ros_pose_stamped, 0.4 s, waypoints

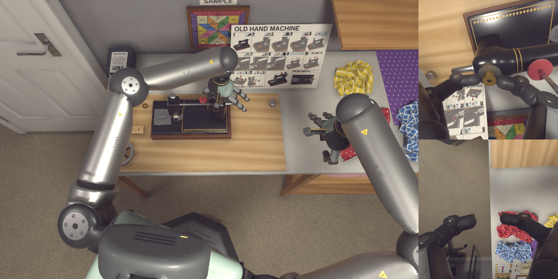R 544 -270 378, 0 0 -100, 89 45 0, 30, tips 0 -25 129, 23 102 129, 0 23 131, -23 103 129. L 646 113 217, 0 -1 -100, -16 99 -1, 20, tips 0 20 129, 23 -101 131, 0 -18 130, -23 -102 129. Base. Camera 154 -66 1199, 31 14 -94, 40 -92 -1
right_pose: {position: {x: 0.5439, y: -0.2695, z: 0.3785}, orientation: {x: -0.525, y: -0.851, z: 0.001, w: 0.001}}
right_gripper: {position: 0.0304}
right_thumb: {thumb_x: 0.0000, thumb_y: -0.0250, thumb_z: 0.1292}
right_index: {index_x: 0.0230, index_y: 0.1023, index_z: 0.1295}
right_middle: {middle_x: 0.0000, middle_y: 0.0231, middle_z: 0.1306}
right_ring: {ring_x: -0.0230, ring_y: 0.1027, ring_z: 0.1289}
left_pose: {position: {x: 0.6463, y: 0.1129, z: 0.2172}, orientation: {x: 0.078, y: -0.997, z: 0.005, w: 0.002}}
left_gripper: {position: 0.0203}
left_thumb: {thumb_x: 0.0000, thumb_y: 0.0201, thumb_z: 0.1290}
left_index: {index_x: 0.0230, index_y: -0.1010, index_z: 0.1306}
left_middle: {middle_x: 0.0000, middle_y: -0.0179, middle_z: 0.1304}
left_ring: {ring_x: -0.0230, ring_y: -0.1022, ring_z: 0.1293}
base: {forward: 0.0000, left: 0.0000, turn_left: 0.000}

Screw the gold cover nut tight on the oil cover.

right_pose: {position: {x: 0.5438, y: -0.2697, z: 0.3785}, orientation: {x: -0.525, y: -0.851, z: 0.001, w: 0.001}}
right_gripper: {position: 0.0308}
right_thumb: {thumb_x: 0.0000, thumb_y: -0.0247, thumb_z: 0.1291}
right_index: {index_x: 0.0230, index_y: 0.1028, index_z: 0.1295}
right_middle: {middle_x: 0.0000, middle_y: 0.0233, middle_z: 0.1307}
right_ring: {ring_x: -0.0230, ring_y: 0.1028, ring_z: 0.1288}
left_pose: {position: {x: 0.6451, y: 0.1130, z: 0.2184}, orientation: {x: 0.055, y: -0.998, z: 0.005, w: 0.002}}
left_gripper: {position: 0.0108}
left_thumb: {thumb_x: 0.0000, thumb_y: 0.0150, thumb_z: 0.1290}
left_index: {index_x: 0.0230, index_y: -0.1021, index_z: 0.1297}
left_middle: {middle_x: 0.0000, middle_y: -0.0129, middle_z: 0.1304}
